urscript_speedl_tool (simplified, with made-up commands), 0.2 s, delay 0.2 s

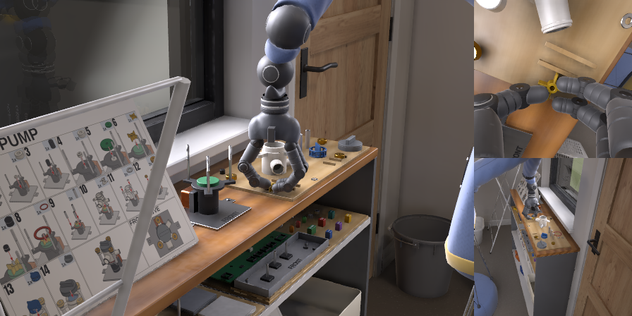R 81 553 1449, 0 100 0, 98 0 -20, 6, tips 0 -17 158, 15 14 160, -15 10 160. Camera 1427, 0 32 95, 100 0 0

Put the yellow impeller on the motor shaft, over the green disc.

speedl(in_tool([0.001, -0.001, -0.018, 0.00, 0.00, 0.00]), a=5)
rq_move(255)
set_thumb([0.000, 0.000, 0.000])
set_index([0.000, -0.006, 0.004])
set_middle([0.000, -0.005, -0.005])
